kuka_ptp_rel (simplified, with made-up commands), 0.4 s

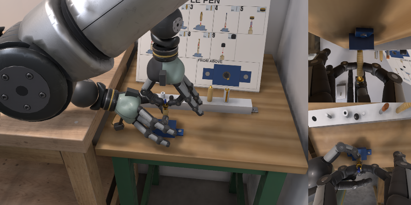R joints -4 123 -14 133 -54 11 -123, 341 -436 920, 1 0 -100, -22 -97 0, 9, tips 0 -15 129, 23 86 142, 0 11 132, -23 90 139. L joints 66 -14 -104 78 -8 -7 -26, 340 -440 881, -6 -93 -37, 99 -10 9, 7, tips 0 14 128, 23 -77 145, 0 -11 130, -23 -77 145. Torso joints 690. Base. Camera -276 -383 1405, 79 -3 -61, -6 -100 -4

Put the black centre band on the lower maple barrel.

R: PTP_REL {A1 -0.25, A2 -0.18, A3 -0.05, A4 -0.02, A5 0.09, A6 -0.33, A7 -0.04}
R: GRIP(0.0)
L: GRIP(0.0)
